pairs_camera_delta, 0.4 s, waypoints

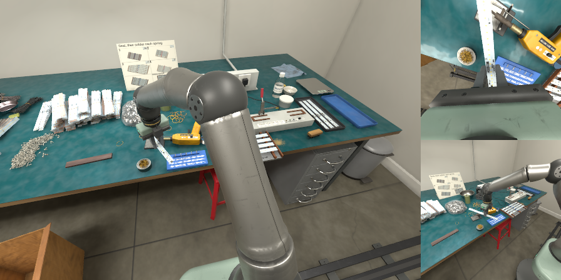R -217 16 748, -4 69 73, 78 -43 45, 20. Base. Camera 640, 0 -72 -70

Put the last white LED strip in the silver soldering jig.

position x=-1 y=+0 z=+0 rotation rx=-0.4 ry=+0.4 rz=+0.0 grip=-20 | base forward=+2 left=-87 turn_left=+0.0
